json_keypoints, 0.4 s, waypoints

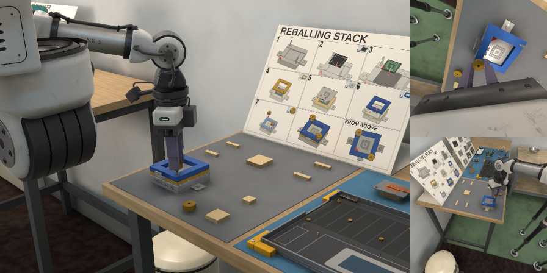R 502 271 68, 0 0 -100, 57 82 0, 24. Base. Camera 189 -650 471, 36 87 -34, 92 -40 -5
{"arm": {"points": [501.7, 271.3, 188.0, 489.6, 252.6, 68.0, 515.0, 289.1, 68.0]}, "base": [0.0, 0.0, 0.000]}

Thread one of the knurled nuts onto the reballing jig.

{"arm": {"points": [501.6, 270.5, 183.0, 496.6, 261.6, 63.0, 508.0, 278.0, 63.0]}, "base": [-0.3, 0.0, -0.001]}
